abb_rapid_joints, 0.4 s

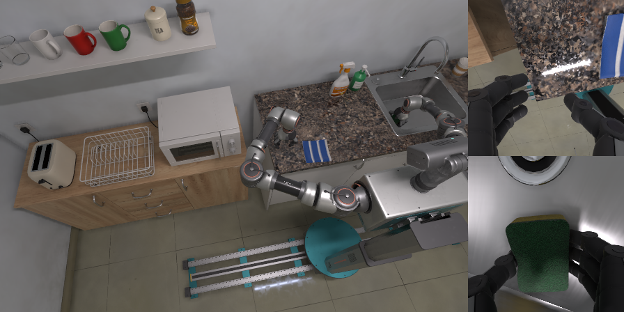R joints 64 39 -97 25 -80 55 -39, 667 -537 768, 12 -7 -99, -91 -41 -8, 55, tips 0 -40 146, 23 32 147, 0 33 147, -23 32 147. L joints 89 64 -86 104 -90 92 -69, 493 343 1065, 1 0 -100, -34 -94 0, 45, tips 0 32 145, 23 -31 146, 0 -31 146, -23 -31 146. Torso joints 768. Base. Camera -165 688 2270, 47 -4 -88, -19 -98 -5
T_ROB_R: MoveAbsJ [64.3,39.0,-96.7,25.0,-79.6,54.8,-38.7], vmax, fine, tool0;
T_ROB_R: g_MoveTo 54.7;
T_ROB_R: Set_thumb [0.0,-39.8,145.5];
T_ROB_R: Set_index [23.0,32.5,146.8];
T_ROB_R: Set_middle [0.0,32.6,147.0];
T_ROB_R: Set_ring [-23.0,32.1,146.9];
T_ROB_L: MoveAbsJ [88.8,64.0,-86.4,104.4,-90.1,92.4,-69.5], vmax, fine, tool0;
T_ROB_L: g_MoveTo 45.4;
T_ROB_L: Set_thumb [0.0,32.4,144.7];
T_ROB_L: Set_index [23.0,-31.1,146.4];
T_ROB_L: Set_middle [0.0,-30.7,146.2];
T_ROB_L: Set_ring [-23.0,-31.2,146.2];
Set_torso [767.8];
Set_base [0.0,0.0,0.0];

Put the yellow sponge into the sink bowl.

T_ROB_R: MoveAbsJ [64.4,39.1,-96.8,25.1,-79.7,54.7,-38.5], vmax, fine, tool0;
T_ROB_R: g_MoveTo 82.6;
T_ROB_R: Set_thumb [0.0,-51.3,144.6];
T_ROB_R: Set_index [23.0,49.5,146.1];
T_ROB_R: Set_middle [0.0,49.5,146.3];
T_ROB_R: Set_ring [-23.0,49.0,146.3];
T_ROB_L: g_MoveTo 45.5;
T_ROB_L: Set_thumb [0.0,32.0,144.7];
T_ROB_L: Set_index [23.0,-31.2,146.3];
T_ROB_L: Set_middle [0.0,-30.3,146.1];
T_ROB_L: Set_ring [-23.0,-31.3,146.2];
Set_base [0.0,0.2,0.0];
